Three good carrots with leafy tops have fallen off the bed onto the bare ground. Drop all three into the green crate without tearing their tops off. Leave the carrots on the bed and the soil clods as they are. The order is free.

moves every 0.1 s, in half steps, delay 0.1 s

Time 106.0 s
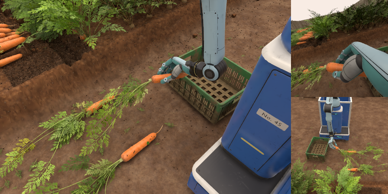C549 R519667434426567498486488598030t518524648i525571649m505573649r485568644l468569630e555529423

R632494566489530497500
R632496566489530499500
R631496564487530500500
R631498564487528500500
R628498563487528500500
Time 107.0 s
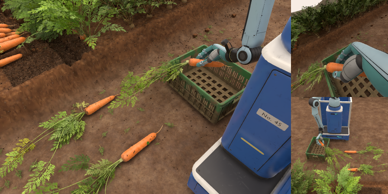C549 R568666459428568514523504597030t518524648i525571649m505573649r485568644l467569630e604522439

R551500524
R528498514498506501500
hold
hold
hold
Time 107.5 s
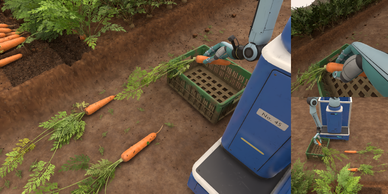C549 R576666463428568517528507596030t518524648i525571649m505573649r485568644l467569630e613521440

hold
R500528500
R500556500
R499588498
R500606500499502498500m501490495r501497499
R502614499
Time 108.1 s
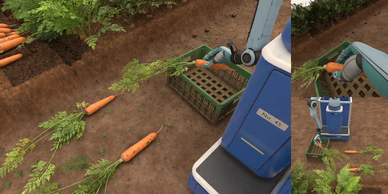C549 R576675463428567516528507596030t517524648i525571649m505573649r485569645l468569630e613528440

R502612499
R501604497
R500592500t502522495i499489496m500493497r500497499
R499580498t500508499i500496499m500497499r500499500
R500566500t499500500i500501500m500501500r500501500
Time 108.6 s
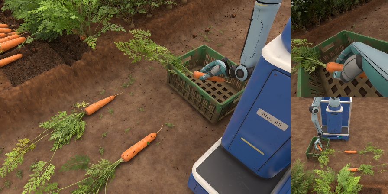C549 R576696463428568517529507596031t517524648i525571649m505573649r485569645l467569630e613549438

R502548499t500499500l500501500
R502530499i500501500m500501500r500501499l500502500
Rt500500499i500501500m500501500r500501500
Rt500498500i500503500m500503500r500503500l500503500
Rt501497500i500509500m500509500r500509500l500508500
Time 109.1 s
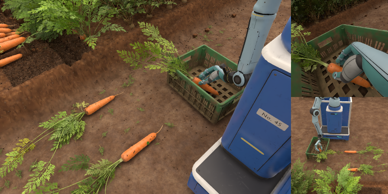C549 R576704463429568517529507595034t517522648i525573649m505575649r485571645l467571630e613558436

Rt501496500i500514500m500512500r500514500l500512500
Rt501495500i500515500m500513500r501512500l499518500
Rt500493500i500514500m500512500r500516500l499518500
Rt500491500i500512500m500512500r500513500l501517499
R498490501t500490500i500511500m500511500r500514500l501515499
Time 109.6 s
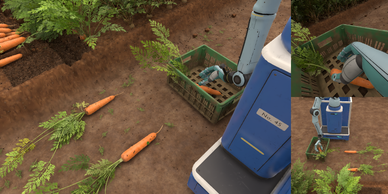C549 R576704463429568517529507595060t518514648i525592649m505592649r485590645l466593631e612558436

R497464497t500494500r500509500
R492432494500498500500t500498500m500504500
R480404483500496500500t500501500
R464388473500492500500t500502500
R441388458502488499500t500502500
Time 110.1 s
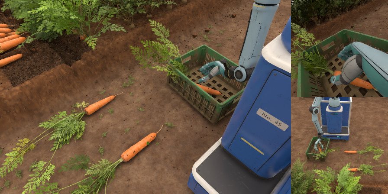C549 R575694462429569516528507596076t517508648i525601649m505601649r485602645l467605630e611550437

R421398449502486499500
R404418440501482497500
R390436436503480497500
R381452434503478497500
R373466437504476499500
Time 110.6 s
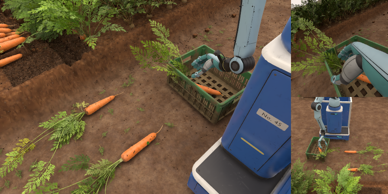C549 R558676451429570510519505598074t517509648i525601649m505601649r485602645l467605630e596532438

R370478440504476499500
R366486445504476499500
R362492449503476497500
R362496453503476497500
R359500458505476496500
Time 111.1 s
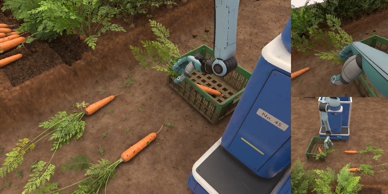C549 R532672439430572501503502600074t517509648i525601649m505601649r485602645l467605630e568528430

R358504462506476498500
R357508465506476498500
R358510469504476499500
R358512473505476496500
R358514475505478496500
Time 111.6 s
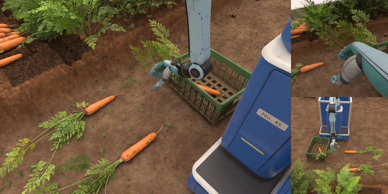C549 R504674432432573492487499599074t517509648i525601649m505601649r485602645l467605630e543527418

R357516478505478496500
R357522479506478498500
R357524484506476498500
R358528488506476498500
R359532490506478498500
